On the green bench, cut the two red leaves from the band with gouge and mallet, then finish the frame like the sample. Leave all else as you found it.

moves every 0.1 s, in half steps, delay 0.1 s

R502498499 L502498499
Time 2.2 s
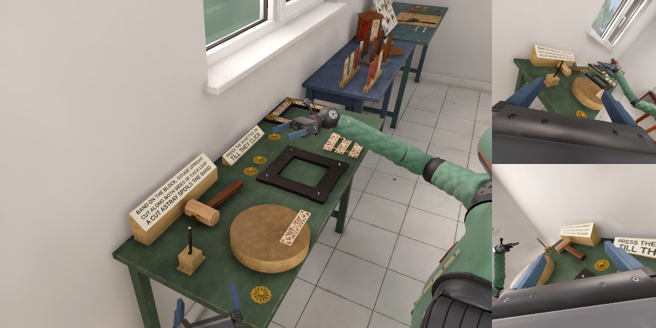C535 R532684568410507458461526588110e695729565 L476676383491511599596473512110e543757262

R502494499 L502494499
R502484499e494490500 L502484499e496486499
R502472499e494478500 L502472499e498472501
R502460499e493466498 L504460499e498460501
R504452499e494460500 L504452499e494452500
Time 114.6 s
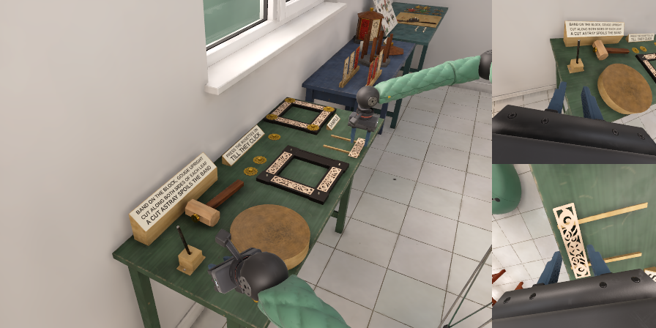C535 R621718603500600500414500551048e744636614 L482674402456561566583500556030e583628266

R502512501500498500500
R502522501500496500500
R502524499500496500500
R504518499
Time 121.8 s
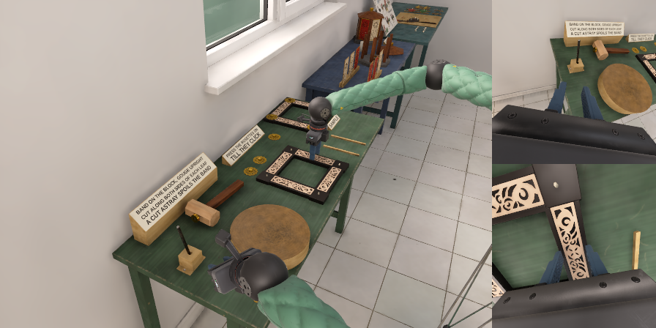C535 R570720583500600500553500585043e692644612 L482674401456561566583500556030e583628265

hold
hold
hold
R502496501500500500471
hold
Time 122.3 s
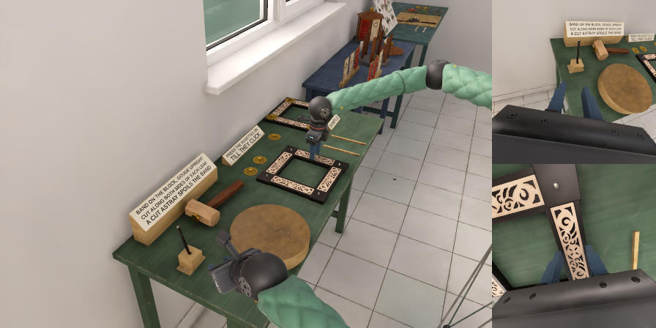C535 R570720583500600500553500585042e692644612 L482674401456561566583500556030e583628265

hold
R502498499
R502500499
hold
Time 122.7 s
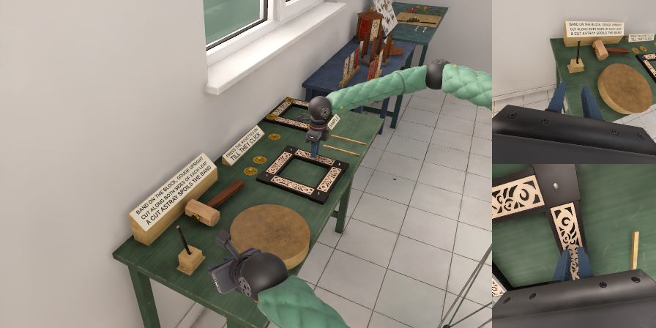C535 R570720583500600500553500585014e692644612 L482674401456561566583500556030e583628265

R502500501
R502500501
hold
hold
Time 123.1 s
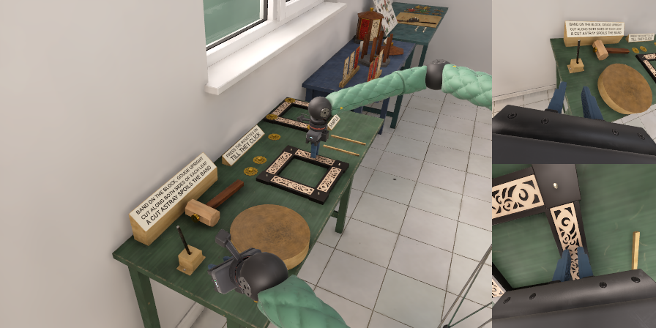C535 R570720583500600500553500585014e692644612 L482674402456561566583500556030e583628265

hold
R502500499
R502504499
R502504499
R502502501
R502500499
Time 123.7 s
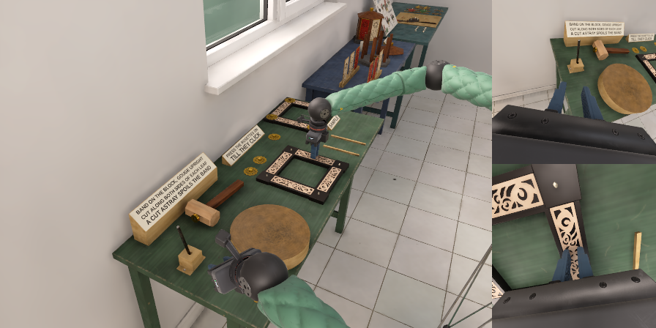C535 R570721583500600500553500585014e692645611 L482674401456561566583500556030e583628265

hold
R501498498
hold
hold
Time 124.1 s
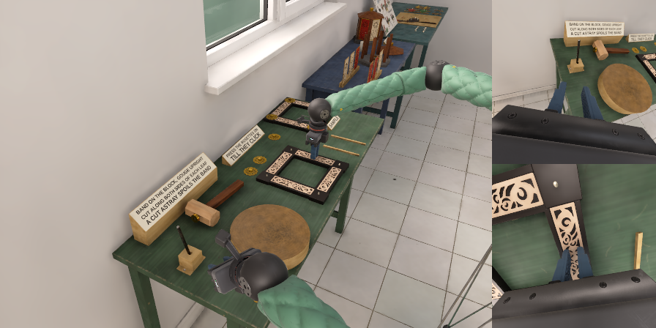C535 R570722582500600500553500585014e692645611 L482674402456561566583500556030e583628265

R502496499
R502490499
R502484499
R503486503
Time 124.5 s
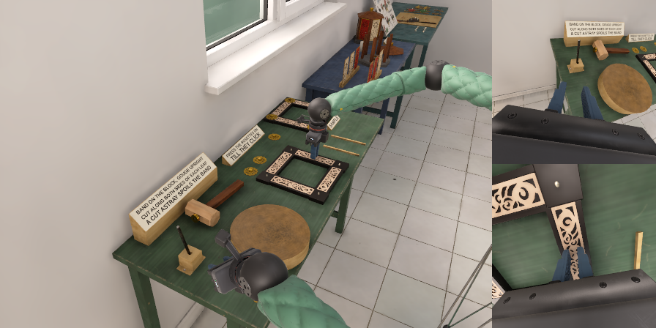C535 R570720582500600500553500585014e692644611 L482674402456561566583500556030e583628265

R506494505
hold
hold
hold
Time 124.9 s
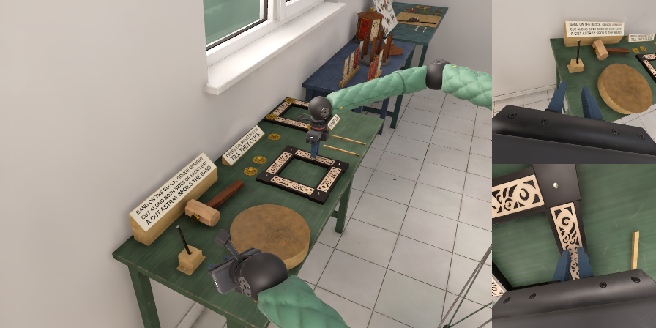C535 R570720583500600500553500585014e692644612 L482674402456561566583500556030e583628265

R502498499500500500520
hold
hold
hold
R502494501
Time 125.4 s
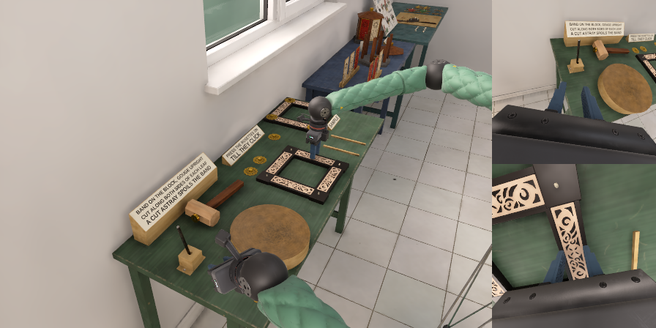C535 R570720583500600500553500585034e692644612 L482674401456561566583500556030e583628265

R501486504501500502500
R491476513504502507500
R476468532508502514500
R456468557515504523500
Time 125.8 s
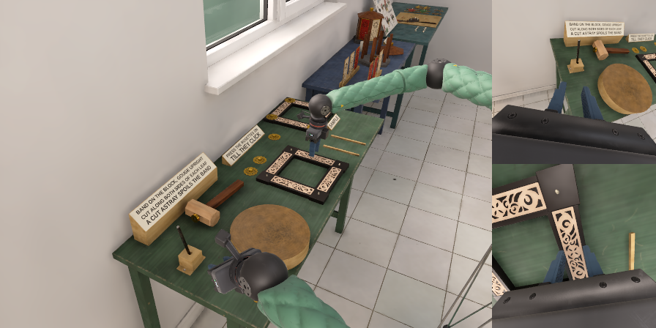C535 R568716586496600503553500585034e693643612 L482674401456561566583500556030e583628265

R437476583523506535500e494492500
R423484598529506541500
R417488608533506547500
R415490609533508549500
